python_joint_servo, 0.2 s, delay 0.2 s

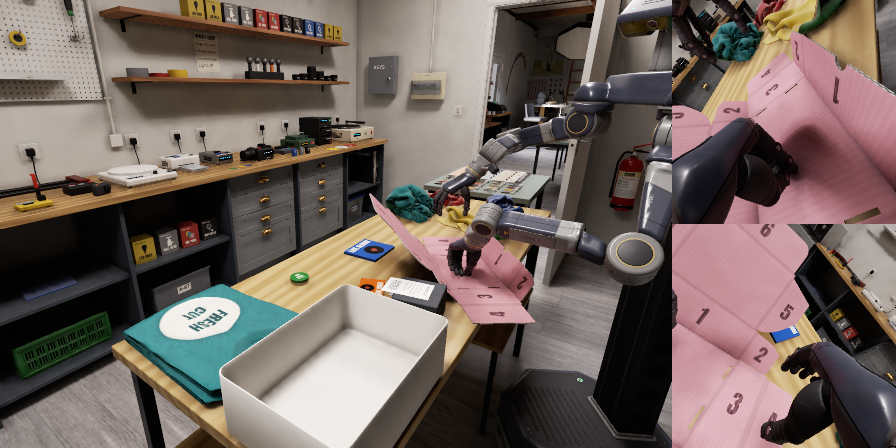R joints 56 71 -100 113 36 -68 61, 480 -170 937, 2 0 -100, 100 8 2, 73, tips 15 4 125, 21 89 126, 4 95 125, -12 94 122, -27 88 109. L joints 39 40 -76 79 68 -66 -54, 468 53 816, 2 -1 -100, -16 99 -1, 0, tips 12 -45 119, 23 -45 124, 2 -47 124, -12 -51 122, -27 -53 110. Torso joints 614. Base. Camera 747 1114 1336, 10 -94 -33, -99 -10 -1
right.servo_j([0.981, 1.247, -1.745, 1.970, 0.629, -1.178, 1.070])
right.gripper.move(0.073)
right.move_thumb(0.015, 0.004, 0.125)
right.move_index(0.021, 0.089, 0.126)
right.move_middle(0.004, 0.095, 0.125)
right.move_ring(-0.012, 0.094, 0.122)
right.move_little(-0.027, 0.088, 0.109)
left.servo_j([0.675, 0.703, -1.319, 1.377, 1.183, -1.145, -0.948])
left.gripper.move(0.000)
left.move_thumb(0.012, -0.045, 0.119)
left.move_index(0.023, -0.045, 0.124)
left.move_middle(0.002, -0.047, 0.124)
left.move_ring(-0.012, -0.051, 0.122)
left.move_little(-0.027, -0.053, 0.110)
torso.move(0.614)
base.move(0.000, 0.000, 0.000)

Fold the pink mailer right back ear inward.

right.servo_j([0.775, 1.279, -1.675, 1.505, 0.887, -1.019, 0.802])
right.gripper.move(0.061)
right.move_thumb(0.015, 0.010, 0.125)
right.move_index(0.021, 0.085, 0.126)
right.move_middle(0.004, 0.087, 0.125)
right.move_ring(-0.012, 0.085, 0.122)
right.move_little(-0.028, 0.088, 0.109)
left.servo_j([0.671, 0.691, -1.328, 1.351, 1.181, -1.141, -0.960])
left.move_thumb(0.010, -0.041, 0.120)
left.move_index(0.026, -0.053, 0.126)
left.move_middle(-0.001, -0.055, 0.129)
torso.move(0.613)
